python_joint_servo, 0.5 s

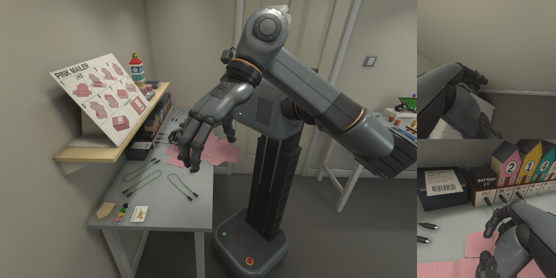R joints -51 18 7 127 -11 -51 99, 279 -481 57, 43 11 -90, 13 -99 -6, 11, tips 17 27 108, 26 65 109, 6 44 75, -13 40 67. L joints 62 72 -22 117 74 -101 50, 557 240 523, 0 0 -100, -100 0 0, 96, tips 17 13 122, 29 -106 123, 6 -107 125, -18 -107 121. Torso joints 735. Base. Camera 769 509 743, -53 -68 -51, -79 61 0
right.servo_j([-0.896, 0.310, 0.114, 2.222, -0.195, -0.883, 1.728])
right.gripper.move(0.011)
right.move_thumb(0.017, 0.027, 0.108)
right.move_index(0.026, 0.065, 0.109)
right.move_middle(0.006, 0.044, 0.075)
right.move_ring(-0.013, 0.040, 0.067)
left.servo_j([1.088, 1.254, -0.385, 2.039, 1.296, -1.757, 0.870])
left.gripper.move(0.096)
left.move_thumb(0.017, 0.013, 0.122)
left.move_index(0.029, -0.106, 0.123)
left.move_middle(0.006, -0.107, 0.125)
left.move_ring(-0.018, -0.107, 0.121)
torso.move(0.735)
base.move(0.000, 0.000, 0.000)

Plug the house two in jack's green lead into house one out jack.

right.servo_j([-1.016, 0.472, 0.030, 2.270, -0.101, -0.655, 1.573])
right.move_index(0.025, 0.065, 0.109)
right.move_middle(0.006, 0.044, 0.074)
